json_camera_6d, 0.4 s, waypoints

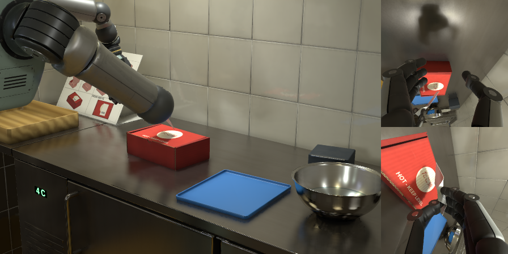R -114 -69 1847, 73 44 51, 50 -87 3, 0, tips 0 -6 144, 23 2 145, 0 7 147, -23 4 146. L -222 -113 2050, 31 94 16, 66 -34 67, 72, tips 0 46 145, 23 -44 146, 0 -44 146, -23 -43 146. Base. Camera 632, 0 -96 -28
{"right": {"position": [-0.114, -0.069, 1.847], "rotation": [-0.459, -0.234, 0.857, 0.500, -0.866, 0.031], "gripper": 0.000, "thumb": [0.000, -0.006, 0.144], "index": [0.023, 0.002, 0.145], "middle": [0.000, 0.007, 0.147], "ring": [-0.023, 0.004, 0.146]}, "left": {"position": [-0.222, -0.113, 2.050], "rotation": [-0.684, 0.100, 0.723, 0.660, -0.338, 0.671], "gripper": 0.072, "thumb": [0.000, 0.046, 0.145], "index": [0.023, -0.044, 0.146], "middle": [0.000, -0.044, 0.146], "ring": [-0.023, -0.043, 0.146]}, "base": [0.000, 0.000, 0.000]}

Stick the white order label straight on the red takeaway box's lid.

{"right": {"position": [-0.110, -0.068, 1.853], "rotation": [-0.472, -0.170, 0.865, 0.451, -0.890, 0.072], "gripper": 0.001, "thumb": [0.000, 0.000, 0.141], "index": [0.023, 0.001, 0.145], "middle": [0.000, -0.006, 0.141], "ring": [-0.023, 0.003, 0.145]}, "left": {"position": [-0.223, -0.113, 2.049], "rotation": [-0.684, 0.099, 0.722, 0.660, -0.338, 0.671], "gripper": 0.072, "thumb": [0.000, 0.045, 0.145], "index": [0.023, -0.044, 0.146], "middle": [0.000, -0.044, 0.146], "ring": [-0.023, -0.044, 0.146]}, "base": [0.000, 0.000, 0.000]}
